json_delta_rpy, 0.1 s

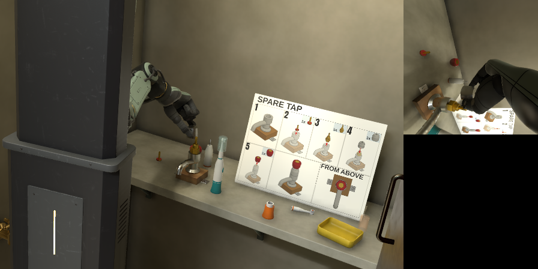R 513 -97 153, 1 -66 -75, 100 2 -1, 20, tips 20 28 148, 20 82 150, 8 53 77, -13 50 68. Camera -1039 -495 758, 91 21 -36, 27 -96 11

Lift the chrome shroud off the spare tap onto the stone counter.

{"arm": {"position": {"x": 9.8, "y": 8.3, "z": -14.6}, "rotation": {"roll": 0.2, "pitch": 0.0, "yaw": 4.0}, "grip": 0.04}}
